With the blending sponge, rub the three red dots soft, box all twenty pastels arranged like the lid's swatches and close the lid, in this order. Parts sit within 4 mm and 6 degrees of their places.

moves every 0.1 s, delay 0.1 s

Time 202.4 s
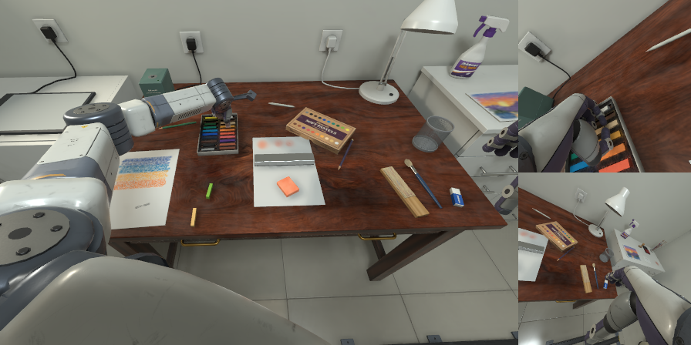C551 R582561300500600500548500588096t515488623i521606624m504606625r487607622l472604602e631531223 L467640426500600500516500401000t518465606i519445608m507456566r490458559l478460554e418574339

L500497500t500504500i500495500
L500490499i499493500m500500501r500500501l500500501e496492500
L499481495500504500500t499501500m500501504r500501503l500501502
L497476478500517500500m500500506r500501505l501502503
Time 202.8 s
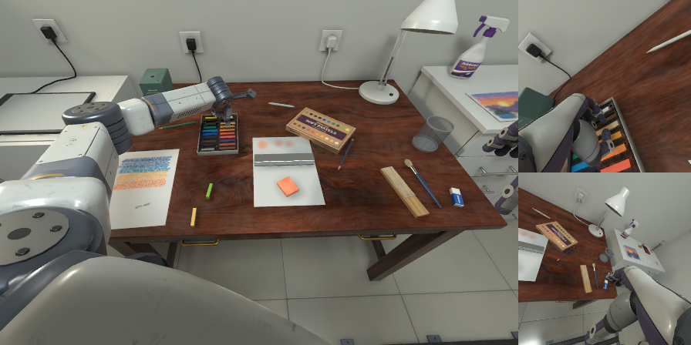C551 R582561300500600500548500588096t515488623i521606624m504606625r487607622l472604602e631531223 L467639426500600500516500401005t518468606i519441608m507456566r490458559l478460554e418573339

L495478458500531500500m500500506l501501503
L494486445501540499500r500501503l501501502
L494495441501544499500r500500502l500500502
L494500439500546499500m499500501
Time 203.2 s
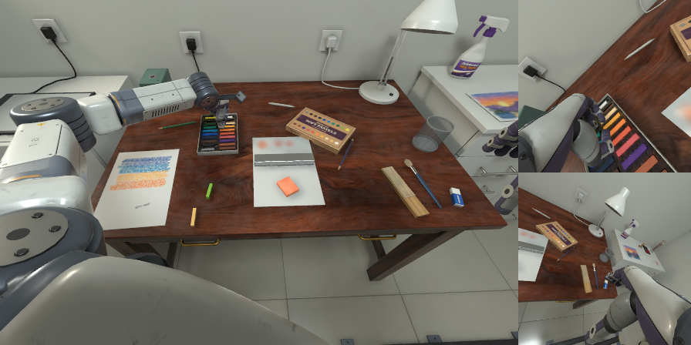C551 R582561300500600500548500588096t515488623i521606624m504606625r487607622l472604602e631531223 L466630412500600501481501402006t517468606i518438608m507456573r490459564l479461558e402567331

L495501439500546499500r500500501
L495501441500544499500
L494501442500543499500
L495501444500542499500l500500501
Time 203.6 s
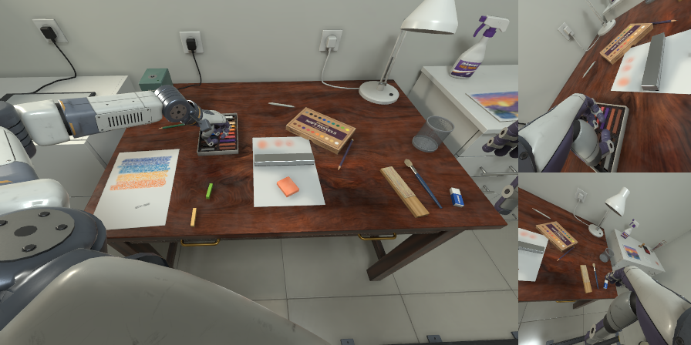C551 R582561300500600500548500588096t515488623i521606624m504606625r487607622l472604602e631531223 L463630388501600502427502432006t517468606i518438608m506456574r490460566l478461559e386560319

L495502444500543499500
L496504448499540499500
L496506455499535499500
L497510466499526499500
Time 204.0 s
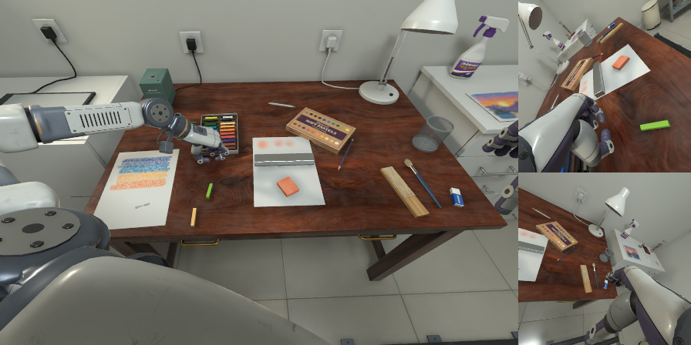C551 R582561300500600500548500588096t515488623i521606624m504606625r487607622l472604602e631531223 L461631366502600501402502482006t517468606i518438608m506456574r490460566l478461560e380555312

L498515478499517499500
L499513490499508500500
L500509496500503500500
hold
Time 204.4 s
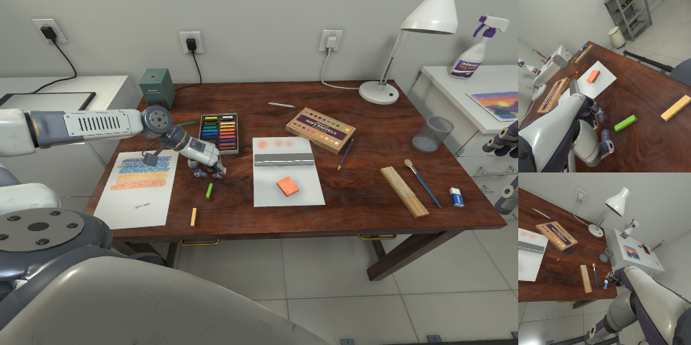C551 R582561300500600500548500588096t515488623i521606624m504606625r487607622l472604602e631531223 L460636356503600500400503509006t517468606i518438608m506456574r490460566l478461560e380556311

hold
L500500500
hold
hold
L499504494
